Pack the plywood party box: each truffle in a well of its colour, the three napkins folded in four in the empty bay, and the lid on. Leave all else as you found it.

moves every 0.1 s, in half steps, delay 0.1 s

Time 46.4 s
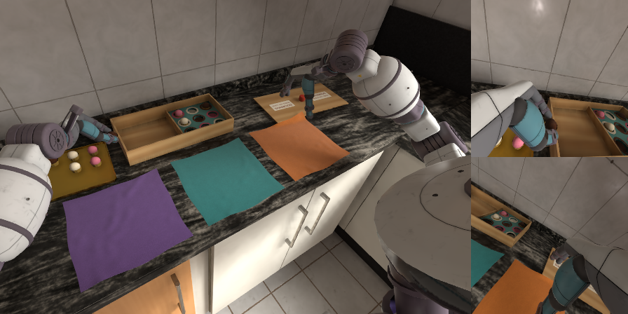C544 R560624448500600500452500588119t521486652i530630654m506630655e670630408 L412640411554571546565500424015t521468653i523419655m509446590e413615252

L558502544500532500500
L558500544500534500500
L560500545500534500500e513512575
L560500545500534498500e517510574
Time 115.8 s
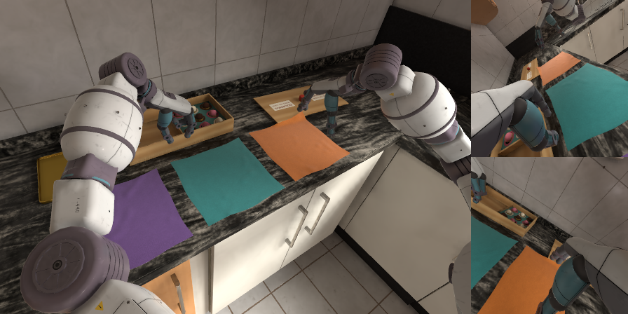C544 R573623425500600500452499588119t521486652i530630654m506630655e682630386 L465638411500600500415500447020t521470653i523414655m509446593e446610293

hold
hold
hold
Ri499500500m500492500
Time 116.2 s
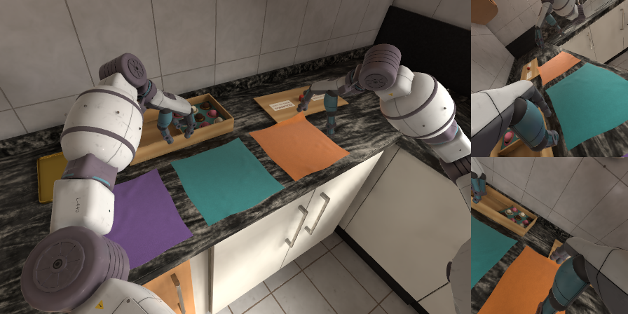C544 R573624426500600500452500588119t521486652i530630654m506630655e682630386 L464639411500600500415500447020t521470653i523414655m509446593e446610293

Ri496500500m500468494
Ri493500499m501438471
Ri493500499m502435445
Rm502459451
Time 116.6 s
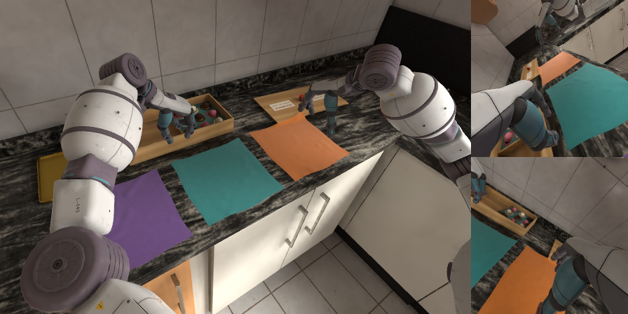C544 R573624426500600500452500588098t521486652i525629653m506581639e682630386 L465639411500600500415500447020t521470653i523414655m509446593e446610293

hold
Rm501497491
Rm501499493
hold
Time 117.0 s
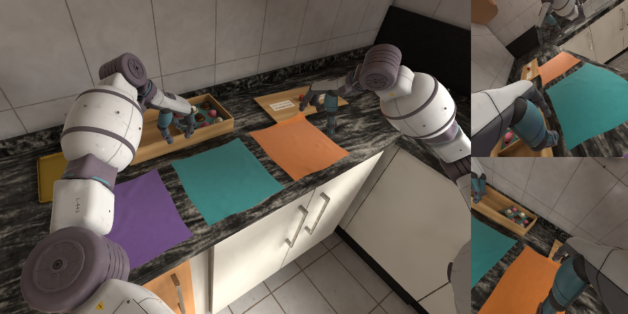C544 R573624426500600500452500588085t521486652i522629653m508555598e682630386 L465638411500600500415500447020t521470653i523414655m509446593e446610293

hold
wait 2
R498500500
R496500501498502502500
R494502501497506505500
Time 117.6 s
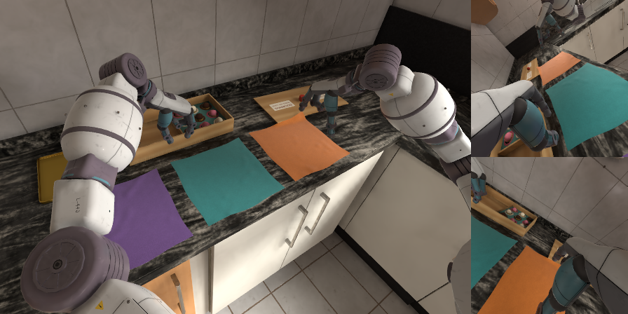C544 R573624426500600500452500588085t521486652i522629653m509554593e682630386 L465638411500600500415500447020t521470653i523414655m509446593e446610293

R492502502495508505500
R488502502491510506500e495496503
R486502503491510508500e495494503
R484502503490512510500e495498503
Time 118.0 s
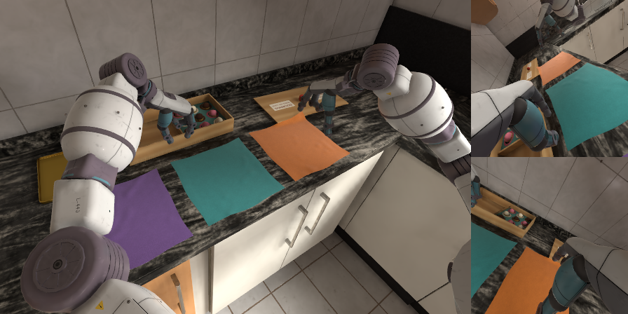C544 R571624426496600496457502590085t521486652i522629653m509554593e680630387 L465638411500600500415500447020t521470653i523414655m509446593e446610293

R482502504488516513500e491496504
R478502504486518513500e489498504
R476502505484520513500e487498505
R475504505482522514500e485498505
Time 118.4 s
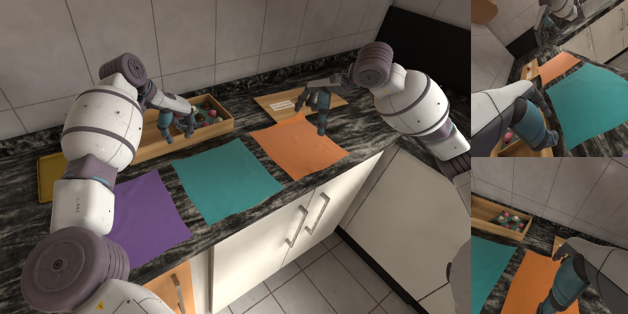C544 R566624426487598488467507594085t521486652i522629653m509554593e679630387 L465638411500600500415500447020t521470653i523414655m509446593e446610293

R473502507483526516500e485498505
R471502508481528516500e483498505
R469502508479528516500e483498505
R467504511477530517500e481498506
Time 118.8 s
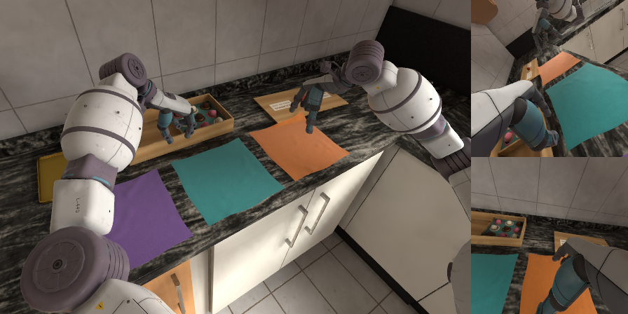C544 R560625427473594479484517597085t521486652i522629653m509554593e675629389 L465638411500600500415500447020t521470653i523414655m509446593e446610293

R465504511477534517500e481494508
R466502513475536517500e479492508
R466502513473538516500e479494506
R464502515473540516500e475492507
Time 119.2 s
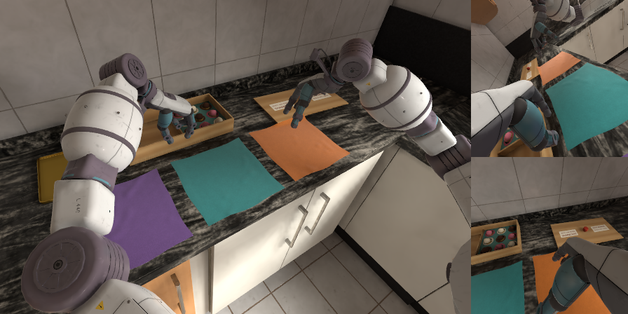C544 R552625429455585471504534594085t521486652i522629653m509554593e671628390 L465639411500600500415500447020t521470653i523414655m509446593e446610293

R464504515473542516500e475494507
R465504519471544516500e475496507
R465502519470544514500e473490507
R465504519468546513500e471490508
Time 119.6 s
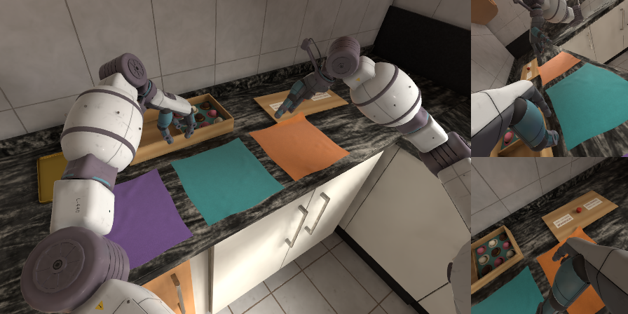C544 R543625433436572471526555579085t521486652i522629653m509554593e666627392 L464638411500600500415500447020t521470653i523414655m509446593e446610293

R467506519468548513500e475494505
R467508521467550511500e473494505
R470506522465552511500e471490506
R470510522465552509500e473490505
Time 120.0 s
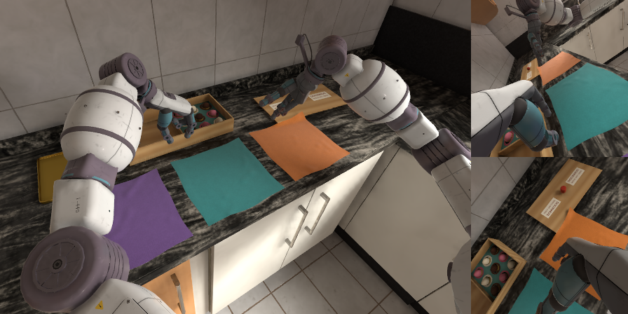C544 R535625438422559480543575550085t521486652i522629653m509554593e659625393 L465638411500600500415500447020t521470653i523414655m509446593e446610293

R471510520465552507500e469486506
R473512518464554505500e470492504
R475510519464554505500e472490504
R477512517464554503500e470488504
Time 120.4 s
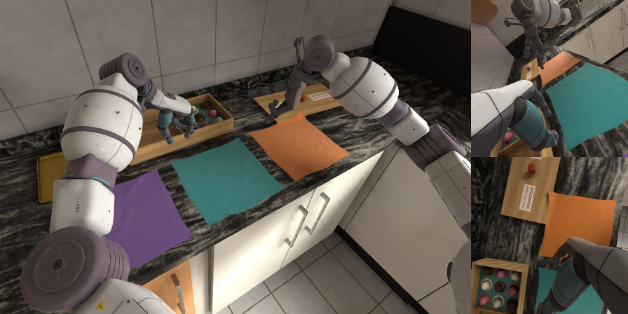C544 R529627443414551499551586509085t521486652i522629653m509554593e653623394 L464638411500600500415500447020t521470653i523414655m509446593e446610293

R481514516464556501500e470486504
R480514512463556499500e470490502
R482514512465554499500e472490502
R484514509465554497500e470486502
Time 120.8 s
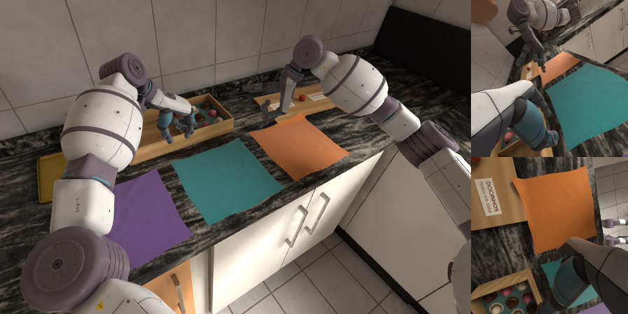C544 R524630447417552520544583466085t521486652i522629653m509554593e646621395 L465638411500600500415500447020t521470653i523414655m509446593e446610293

R485512507465554497500e472486502
R486512503464552495500e470484502
R486512501464552495500e470484502
R488510500464552495500e473490499
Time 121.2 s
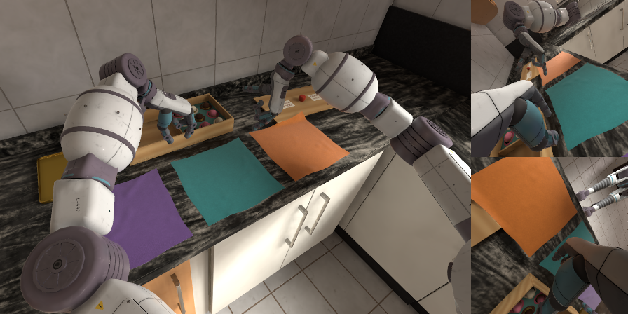C544 R522634449430561536525568431085t521486652i522629653m509554593e640618395 L465639411500600500415500447020t521470653i523414655m509446593e446610293

R487510498466550494500e473492499
R487508496468548492500e473486499
R489508494468548492500e474484501
R486504493468546492500e473486499
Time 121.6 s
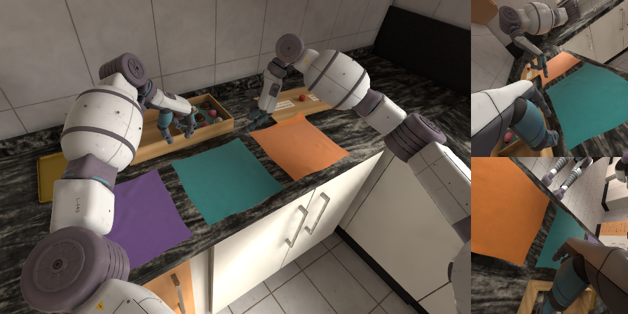C544 R520636449448574542497547412085t521486652i522629653m509554593e634615395 L465639411500600500415500447020t521470653i523414655m509446593e446610293

R488504492470544492500e475490499
R488500490472544491500e477490498
R488498490472542491500e479488498
R488498490472538491500e481488496
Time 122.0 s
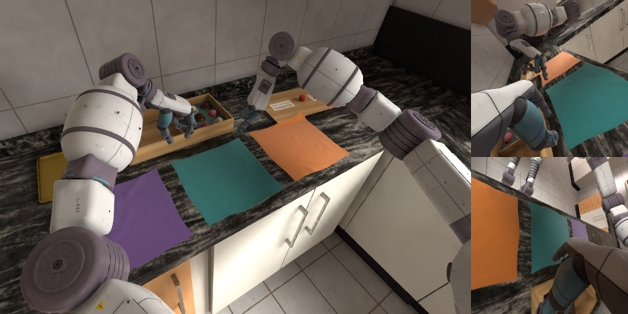C544 R518638447467586538468528409085t521486652i522629653m509554593e629612395 L465639411500600500415500447020t521470653i523414655m509446593e446610293

R488500490474536491500
R488496490476536493500
R490498490478534492500
R490496492478530492500
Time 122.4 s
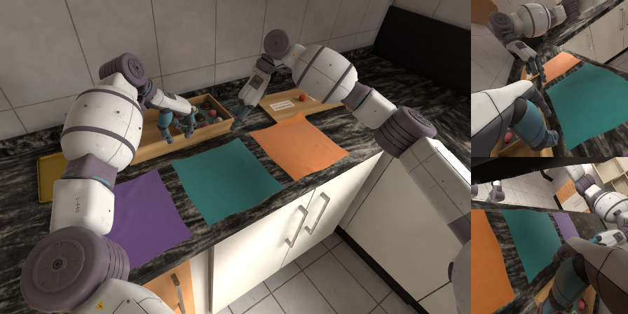C544 R516637445482595527445513418085t521486652i522629653m509554593e624610395 L464638411500600500415500447020t521470653i523414655m509446593e446610293

R488494492480528492500e483488497
R488494492482526493500e489488498
R488494492485524495500e490490500
R491494494485520495500
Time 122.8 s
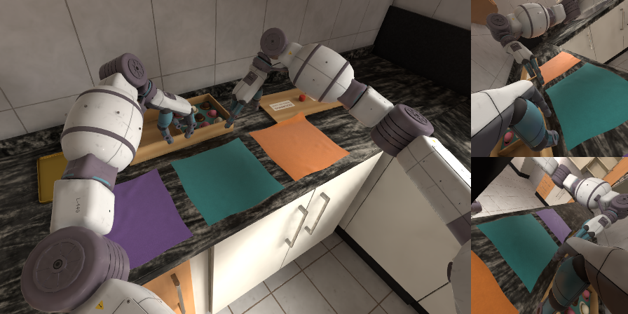C544 R514636442493599515429505430085t521486652i522629653m509554593e621608394 L464639411500600500415500447020t521470653i523414655m509446593e446610293

R493494495487518495500
R493496495489516496500
R493496495491514498500
R493496497491510498500
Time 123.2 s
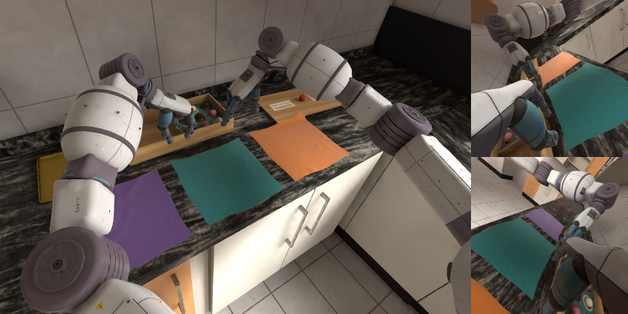C544 R512635441498600505419502441085t521486652i522629653m509554593e619607394 L465638411500600500415500447020t521470653i523414655m509446593e446610293

R495496497493508497500
R498498498496506499500
R500498500
hold
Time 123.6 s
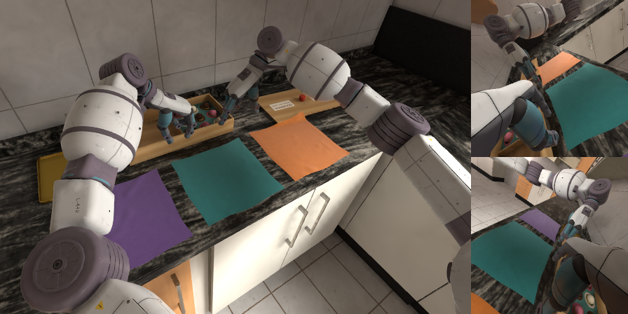C544 R511635440500600500416500446085t521486652i522629653m509554593e617607393 L464638411500600500415500447020t521470653i523414655m509446593e446610293

R500500500
hold
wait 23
R500504500t500502500i500491502 L500504500t500501500i500499500
R498508498t500505501i500488502 L500506500
